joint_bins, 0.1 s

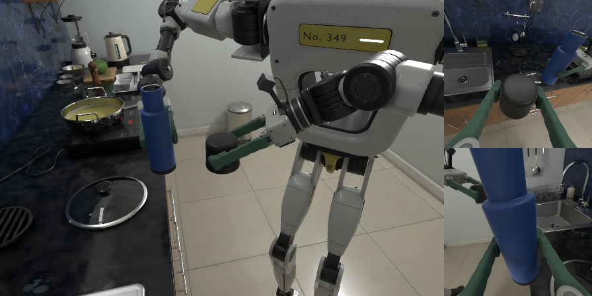R joints 96 108 -120 128 7 25 -122, 394 -390 232, 66 70 -26, 73 -69 0, 71. L joints 101 20 -86 124 -40 -34 -71, 458 -137 308, 37 -78 -51, -90 -43 0, 70. Torso joints 544. Camera 902 163 640, -71 -47 -52, -54 84 -3

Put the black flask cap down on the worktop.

127 136 127 124 130 133 130 128 121 122 123 115 139 129 113 125 128
